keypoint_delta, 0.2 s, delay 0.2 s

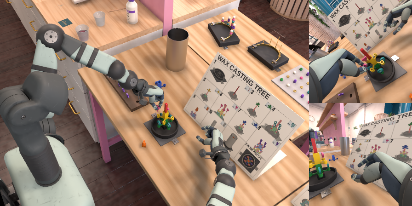R 198 1018 717, -58 52 62, 53 -34 78, 16, tips 13 19 104, 13 59 105, 6 37 62, -9 34 55. L 26 968 806, 13 98 -16, -82 1 -57, 0, tips 13 -33 104, 14 -46 105, 6 -37 55, -8 -36 48. Base. Camera 1093, 1 76 65, 100 -1 0

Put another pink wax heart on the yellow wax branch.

R500500501502498503497501496t500500500i500500500m500500500r500500500 L504505493499499499499499499t501494498i501506498m500501500r500500500 B500500500
